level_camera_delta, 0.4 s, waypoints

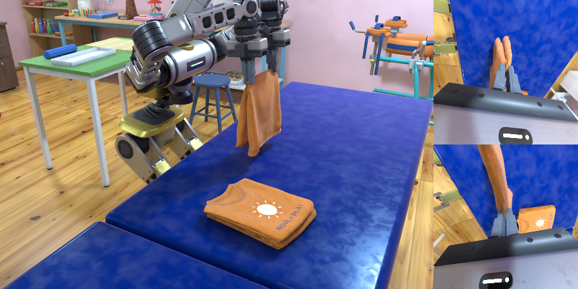R 93 339 1158, 8 99 -6, 84 -10 -54, 5. L 182 340 1296, 8 99 -6, 84 -10 -54, 6. Base. Camera 615, -1 43 90, 100 1 0

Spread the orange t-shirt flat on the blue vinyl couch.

R477500499497522496501 L502500479497523496499 B500500500
